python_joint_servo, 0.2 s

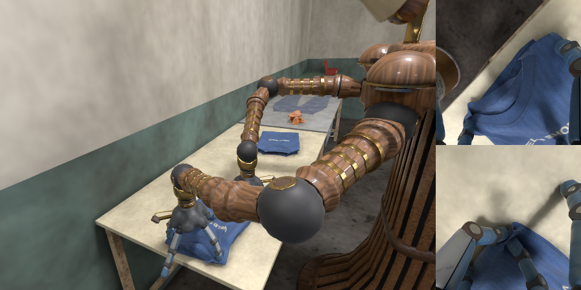R joints -3 93 -115 97 90 -65 25, 506 203 819, 0 0 -100, 26 97 0, 1, tips 0 -13 176, 116 0 177, 1 8 172, -116 0 177. L joints 71 86 -106 103 82 -75 -150, 621 463 830, 0 0 -100, 100 -7 0, 195, tips 0 108 179, 146 0 157, 0 -109 179, -146 0 157. Torso joints 293. Base. Camera 219 1002 1492, 42 -82 -39, -90 -43 -6
right.servo_j([-0.060, 1.629, -2.004, 1.699, 1.565, -1.131, 0.445])
right.gripper.move(0.001)
right.move_thumb(0.000, -0.013, 0.176)
right.move_index(0.116, 0.000, 0.177)
right.move_middle(0.001, 0.008, 0.172)
right.move_ring(-0.116, 0.000, 0.177)
left.servo_j([1.235, 1.501, -1.855, 1.802, 1.428, -1.311, -2.617])
left.gripper.move(0.195)
left.move_thumb(0.000, 0.108, 0.179)
left.move_index(0.146, 0.000, 0.157)
left.move_middle(0.000, -0.109, 0.179)
left.move_ring(-0.146, 0.000, 0.157)
torso.move(0.293)
base.move(0.000, 0.000, 0.000)

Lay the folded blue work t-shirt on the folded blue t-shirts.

right.servo_j([-0.061, 1.628, -2.005, 1.698, 1.564, -1.130, 0.444])
right.gripper.move(0.000)
right.move_thumb(0.000, 0.006, 0.163)
right.move_index(0.116, 0.000, 0.176)
right.move_middle(0.000, -0.014, 0.157)
left.servo_j([1.239, 1.509, -1.845, 1.808, 1.437, -1.319, -2.618])
left.gripper.move(0.190)
left.move_thumb(0.000, 0.104, 0.180)
left.move_index(0.145, 0.000, 0.157)
left.move_middle(0.000, -0.104, 0.181)
